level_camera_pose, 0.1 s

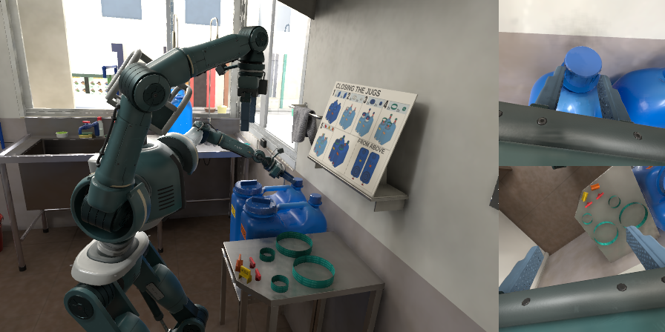R 6 166 864, 0 100 0, 14 0 99, 110. L 243 562 1500, 84 54 1, 1 1 -100, 44. Base. Camera 1482, 2 32 95, 100 -6 0
R502541466500600500514500599110 L561641625584554501501501400044 B500500500

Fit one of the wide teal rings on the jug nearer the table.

L551638618580560495493500400018
